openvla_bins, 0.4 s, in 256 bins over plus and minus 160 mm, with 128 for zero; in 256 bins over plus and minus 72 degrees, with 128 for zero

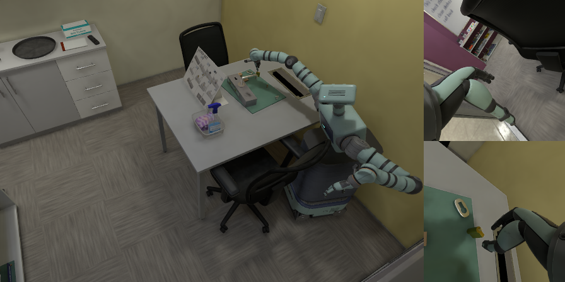R 371 -584 2302, 22 70 68, 29 -71 63, 17, tips 13 19 104, 13 61 105, 5 36 63. L 623 267 1464, -2 66 75, 99 -10 12, 81, tips 13 10 103, 18 -89 104, 3 -89 105. Base. Camera 1440, 2 -66 -75

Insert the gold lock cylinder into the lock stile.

128 128 129 128 128 128 57 128 128 128 128 128 128 128 128 128 128 128 128 128 128 128 255 128 128 128 128 128 128 128 128 128 128 128 128
